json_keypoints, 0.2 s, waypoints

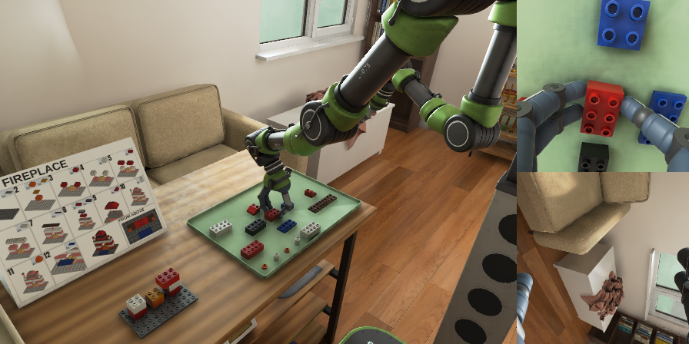R 538 -411 269, 84 -23 -50, 51 -4 86, 126, tips 0 -75 146, 12 74 147, -12 74 147. L 498 63 26, 0 0 -100, -99 -12 0, 29, tips 0 23 146, 12 -22 147, -12 -24 146. Base. Camera -146 858 751, 58 -64 -50, -72 -69 4
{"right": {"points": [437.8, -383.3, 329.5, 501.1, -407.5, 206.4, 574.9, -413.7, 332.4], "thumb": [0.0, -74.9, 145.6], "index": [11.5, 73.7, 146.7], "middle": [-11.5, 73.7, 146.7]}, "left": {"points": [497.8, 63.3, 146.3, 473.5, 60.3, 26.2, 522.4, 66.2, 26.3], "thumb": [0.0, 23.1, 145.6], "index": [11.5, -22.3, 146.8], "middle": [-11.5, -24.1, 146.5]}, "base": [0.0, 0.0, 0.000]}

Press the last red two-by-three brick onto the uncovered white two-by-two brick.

{"right": {"points": [438.2, -383.4, 329.3, 501.4, -407.5, 206.1, 575.3, -413.8, 332.0], "thumb": [0.0, -74.8, 145.6], "index": [11.5, 73.6, 146.8], "middle": [-11.5, 73.6, 146.8]}, "left": {"points": [497.4, 62.9, 149.9, 481.5, 60.9, 29.9, 513.6, 64.8, 29.9], "thumb": [0.0, 8.1, 139.1], "index": [11.5, -12.4, 142.6], "middle": [-11.5, -13.2, 142.9]}, "base": [0.1, -0.1, 0.000]}
